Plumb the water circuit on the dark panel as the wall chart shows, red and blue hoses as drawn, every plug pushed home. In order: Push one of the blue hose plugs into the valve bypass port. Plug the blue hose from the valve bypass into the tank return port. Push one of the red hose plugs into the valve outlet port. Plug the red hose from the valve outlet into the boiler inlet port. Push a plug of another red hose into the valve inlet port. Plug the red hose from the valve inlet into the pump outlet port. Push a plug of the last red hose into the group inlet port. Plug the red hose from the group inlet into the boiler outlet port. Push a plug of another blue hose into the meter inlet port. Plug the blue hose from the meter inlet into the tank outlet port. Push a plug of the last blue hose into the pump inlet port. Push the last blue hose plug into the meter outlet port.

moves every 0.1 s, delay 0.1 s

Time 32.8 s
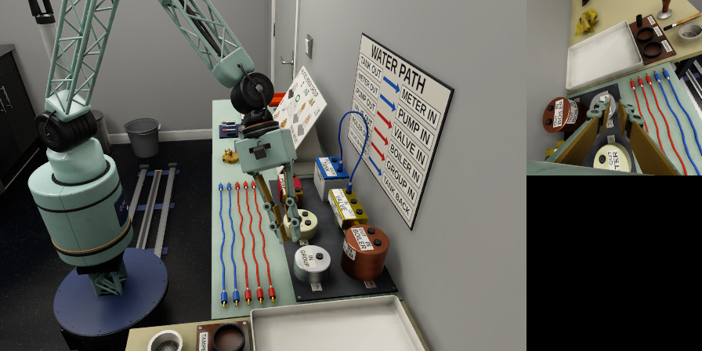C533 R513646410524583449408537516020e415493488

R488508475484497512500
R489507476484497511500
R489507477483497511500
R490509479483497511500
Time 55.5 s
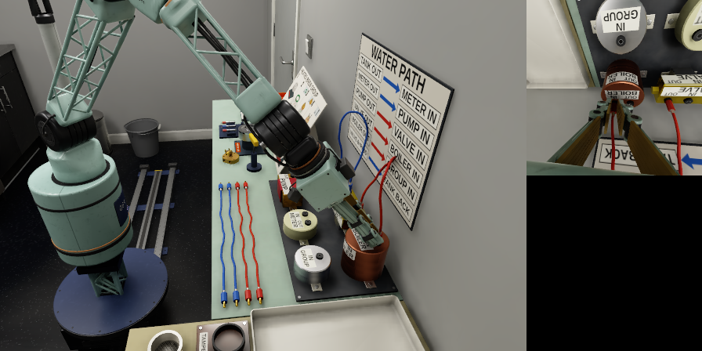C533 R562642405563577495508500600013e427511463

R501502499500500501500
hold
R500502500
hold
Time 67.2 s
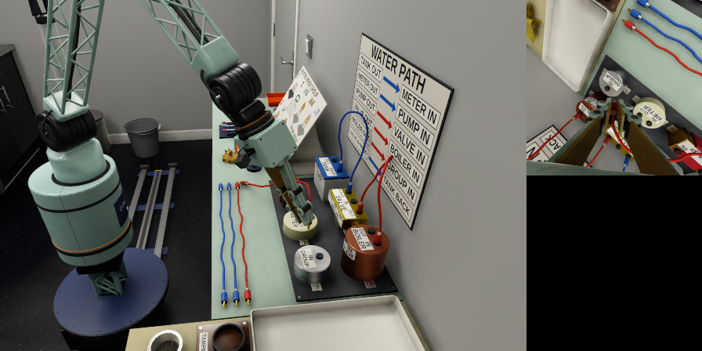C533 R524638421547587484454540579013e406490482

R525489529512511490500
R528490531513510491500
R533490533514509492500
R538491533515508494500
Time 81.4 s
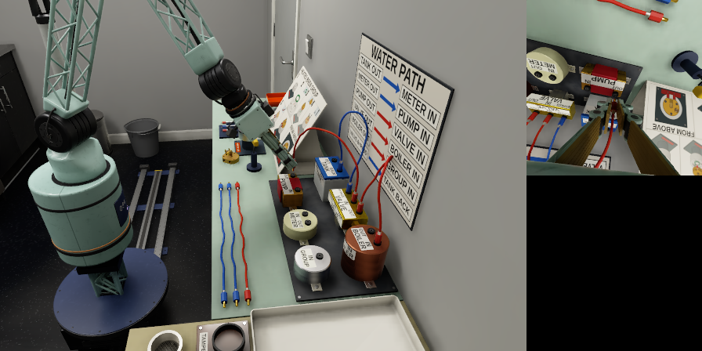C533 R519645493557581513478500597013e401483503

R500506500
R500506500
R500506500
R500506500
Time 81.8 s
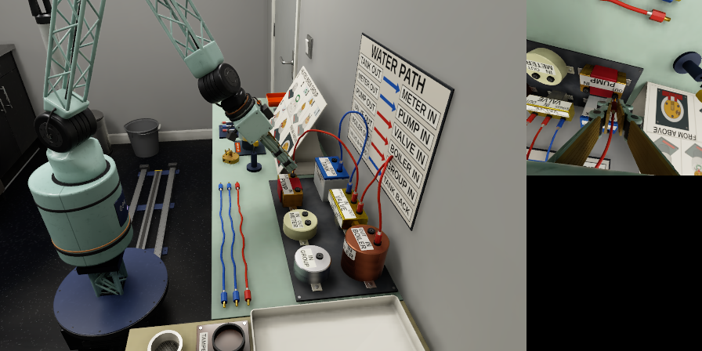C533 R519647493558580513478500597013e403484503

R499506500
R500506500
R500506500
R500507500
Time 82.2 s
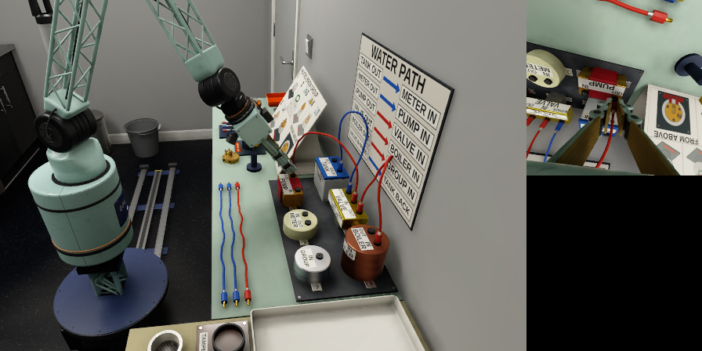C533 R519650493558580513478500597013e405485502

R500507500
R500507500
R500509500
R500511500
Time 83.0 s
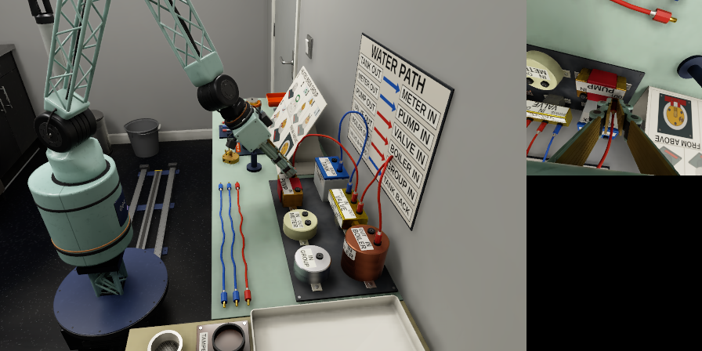C533 R519652493559579514478500597013e407486501

R500517500
R500517500
R501501500500500499500
hold
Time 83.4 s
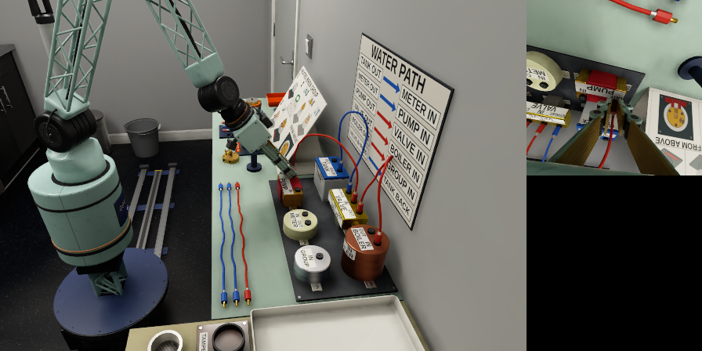C533 R519653493559579514478500597013e408487501

hold
hold
hold
R501501500500500500510
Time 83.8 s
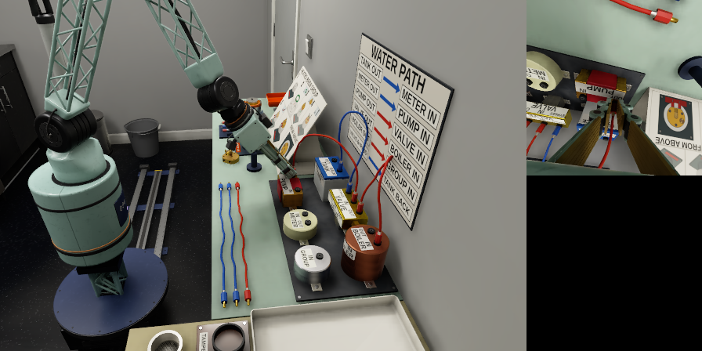C533 R519653493560579514478500597013e408487501

R501501500500500500507
hold
hold
hold
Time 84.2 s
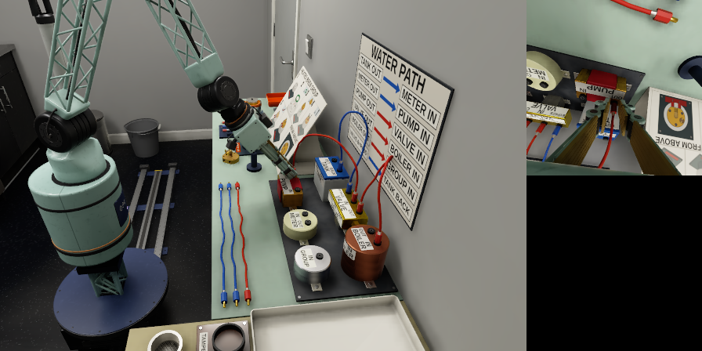C533 R519653493559579514478500597021e408487501

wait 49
R500501500
R498498499
R494493498
R490487497
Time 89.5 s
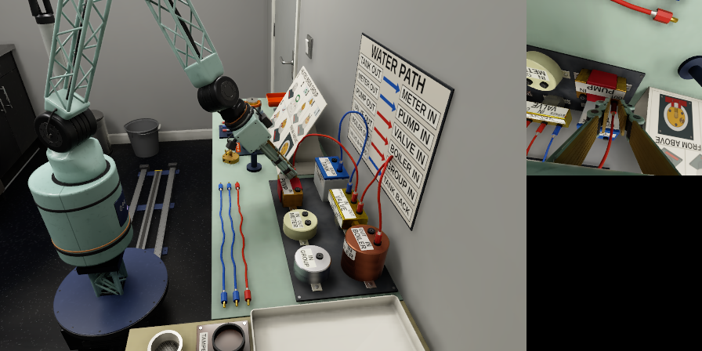C533 R519653493559579514478500597020e408487501

R488484495499500500500
R487484490497498501500
R487487485495496502500
R489492478493494503500
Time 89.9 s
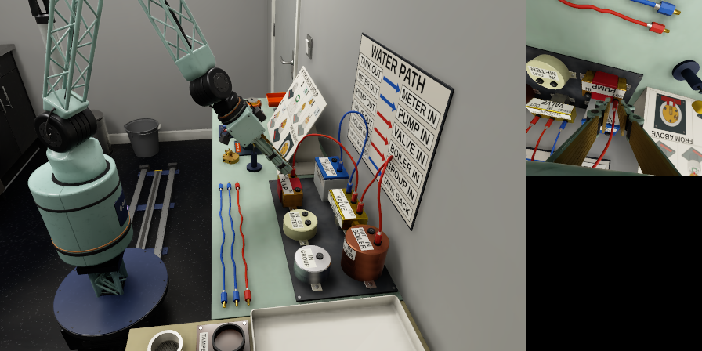C533 R514647491559580513477502597020e400483502

R490496472491493504500
R492499469489492505500
R492500467488492505500
R493500466488492504500
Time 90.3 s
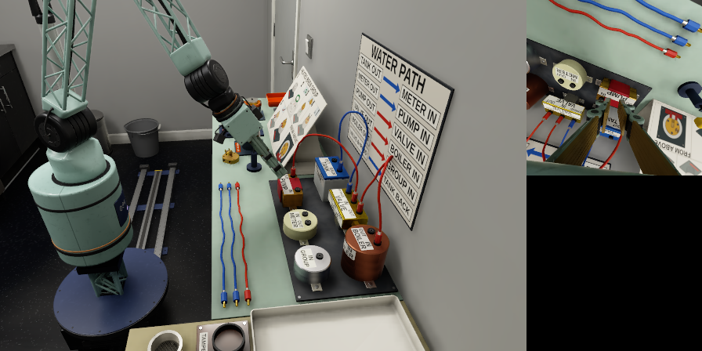C533 R509644480554584509466512593020e395481500

R493501466488492505500
R493501467488492505500
R493502467488492505500
R492502466488492506500
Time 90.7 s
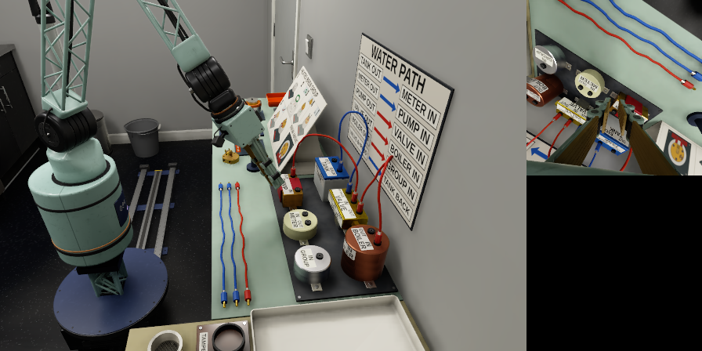C533 R506644465548588502453524585020e395481496

R493503466488491506500
R493503467487491507500
R493503467487492507500
R493503467487492508500
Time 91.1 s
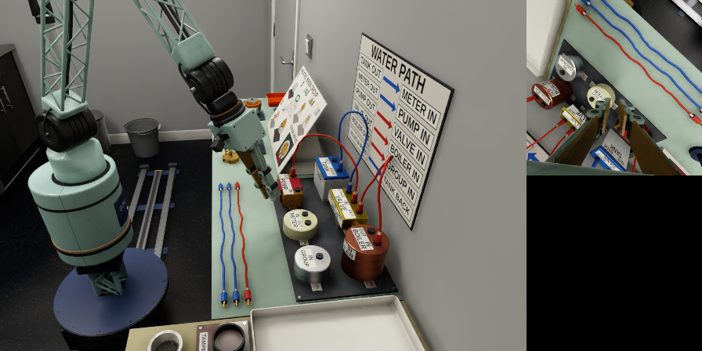C533 R503645451541591493440533573020e396482493

R492503466487491508500
R492502466487491509500
R492503467486492510500
R493503467486492510500
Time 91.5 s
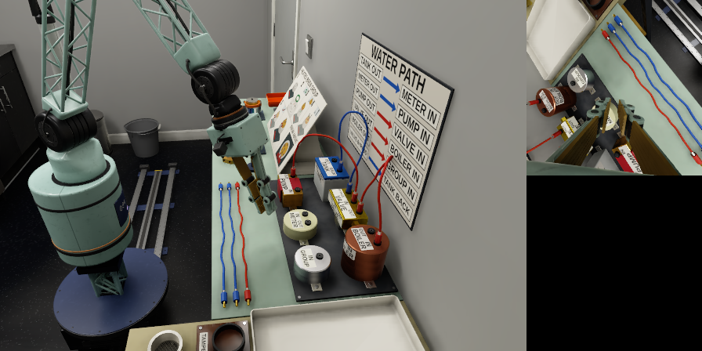C533 R500646437532593483427536557020e398484491

R493503467485492510500
R493502467485493511500
R494503469485493511500
R494503469484493511500
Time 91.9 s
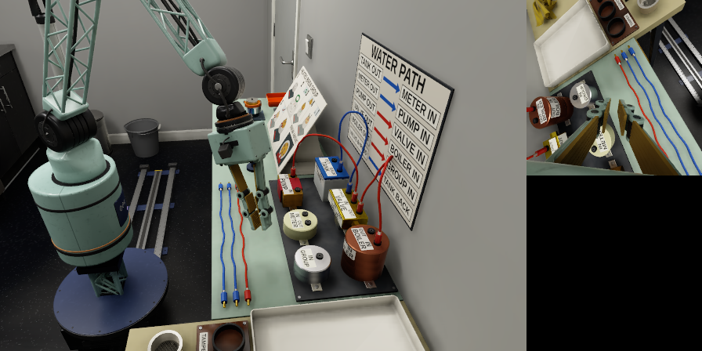C533 R496647422522592468415534541020e403487488

R493502470484493511500
R494503472484493511500
R494504472483494510500
R494503472483494510500
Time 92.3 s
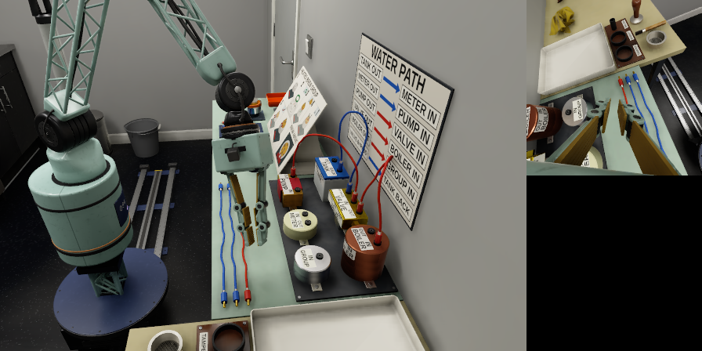C533 R494648409513587452407527524020e409490487

R494504473483493510500
R495505474483493510500
R496507476483493509500
R496510480484492509500
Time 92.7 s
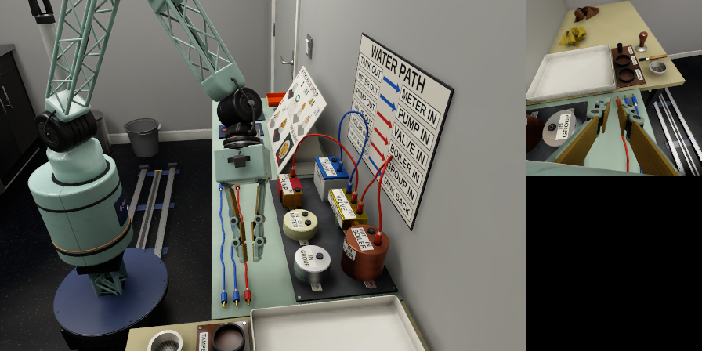C533 R491649397507575435402517509020e416495485

R497513485485491509500
R499514491487492508500
R500514496490493506500
R501510500493495504500
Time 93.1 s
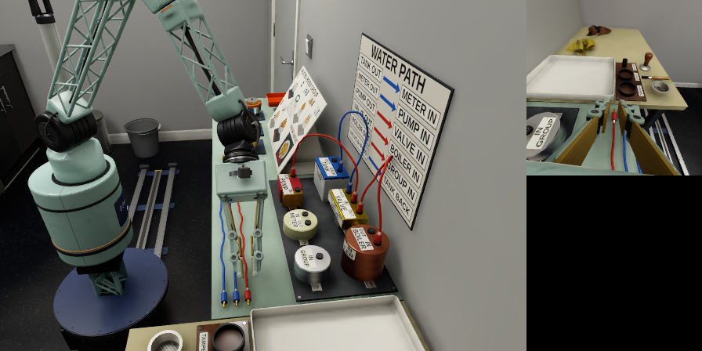C533 R490654390508562422400505494020e426502482

R501507501496497502500
hold
hold
hold
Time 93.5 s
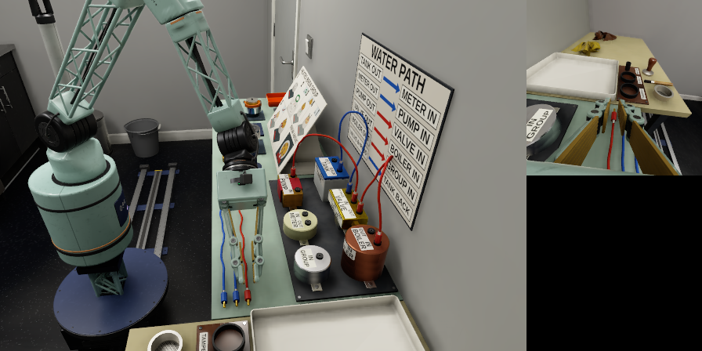C533 R491657390510557418401501489020e430506482

R499506500500500501500
R498512500
R499516500500500501500
R499516500
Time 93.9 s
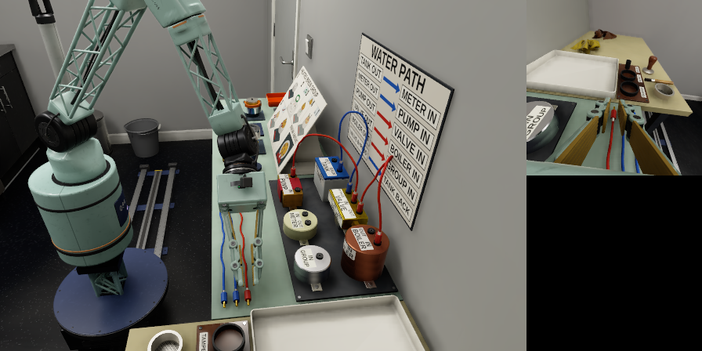C533 R490660390509557418401500489020e432507481

R500515500
R499512500
R499509501
R500507501
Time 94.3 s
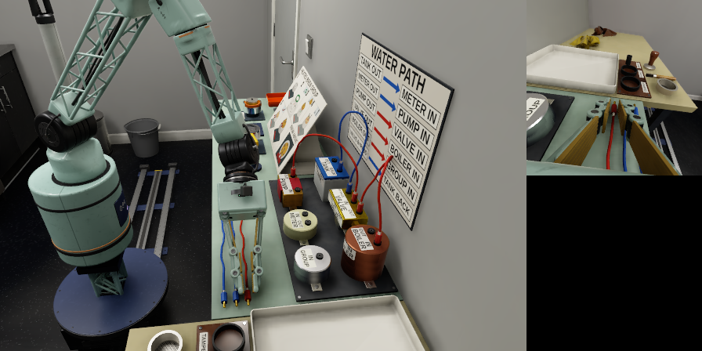C533 R490666390509557418401500489020e436511480

hold
hold
hold
R500500500501500500480
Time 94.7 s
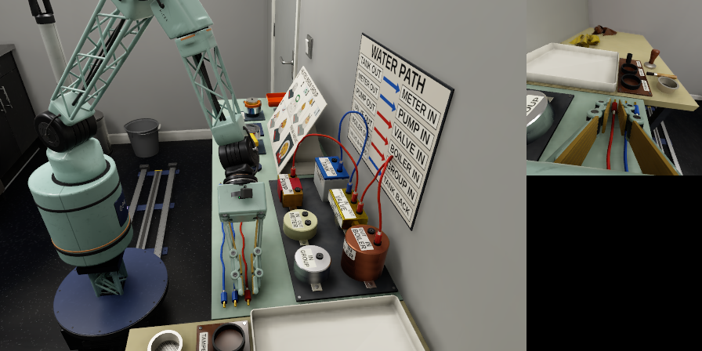C533 R490667390509557418401500489020e437512479

hold
hold
hold
R500498500
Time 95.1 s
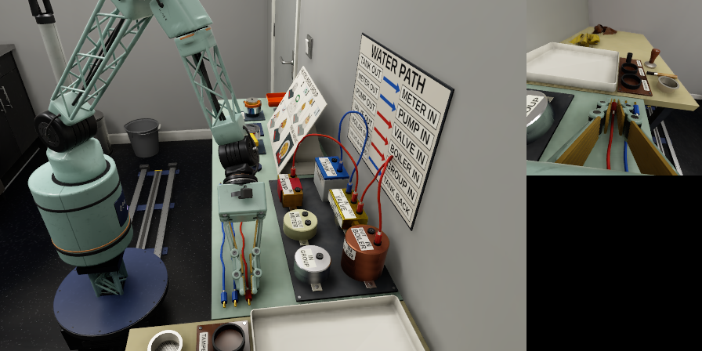C533 R490667390509558419401500489013e436512479

R500495500
R500490500
R500485499501502500500
R500483499503505500500
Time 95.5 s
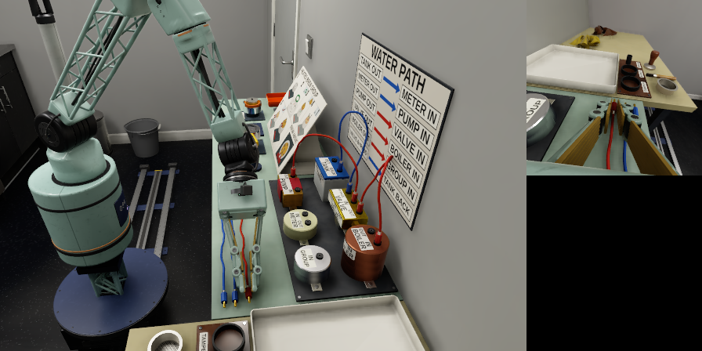C533 R490664390509558419401500489013e435510480

R501484499506508499500
R503487500508510497500
R505491501511512495500
R506494502512512494500
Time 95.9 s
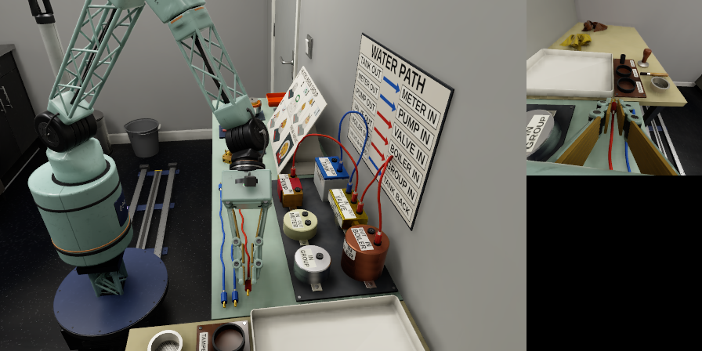C533 R491658390501565424400503502013e430506481

R506494502513512493500
R506494502514511491500
R506494502514510491500
R506494503514510490500
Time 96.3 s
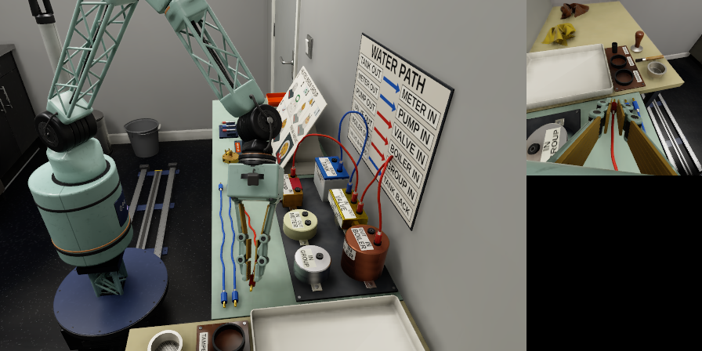C533 R493656391496578438403512521013e426503479

R506494503514510489500
R506493503514509489500
R507493502514508488500
R507493503514508488500
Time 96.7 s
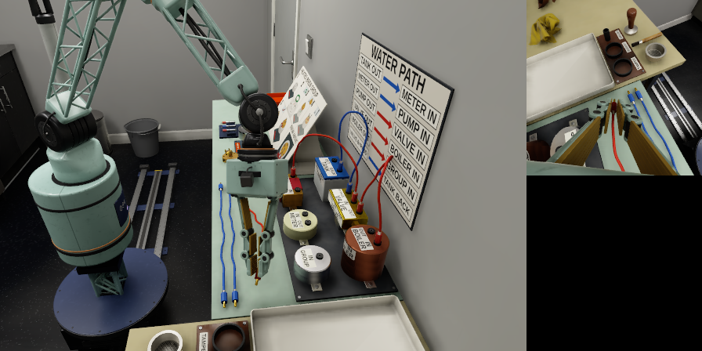C533 R496653393501589455410520538013e419500476

R507493503514508487500
R508493503513508487500
R508492503513508487500
R509492504512509487500
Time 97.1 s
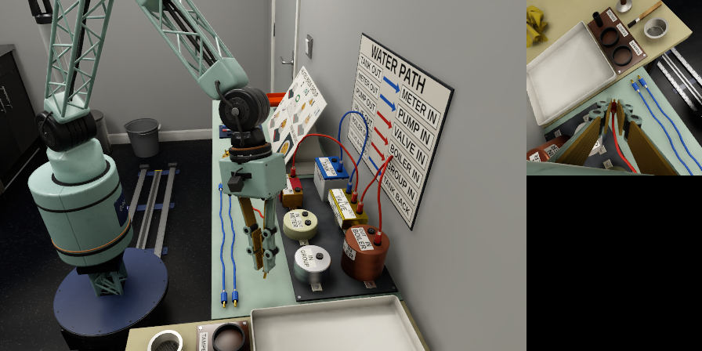C533 R500650394513595471420527553013e413498472

R509492504512509486500
R510492505512509486500
R511491505512509486500
R513491506512509486500
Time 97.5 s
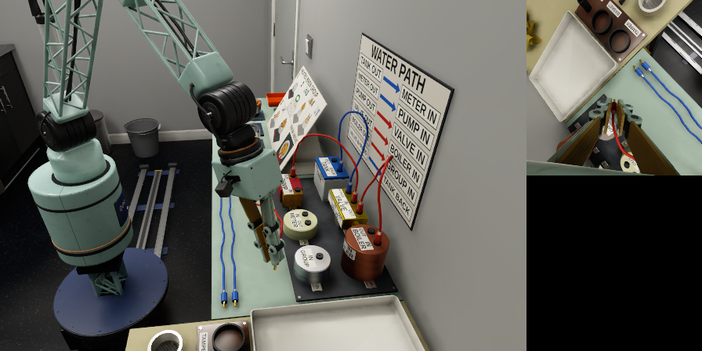C533 R505646396528595484434531568013e407496468

R514491506512509487500
R516491507512509487500
R519491508512509487500
R523492509513509488500
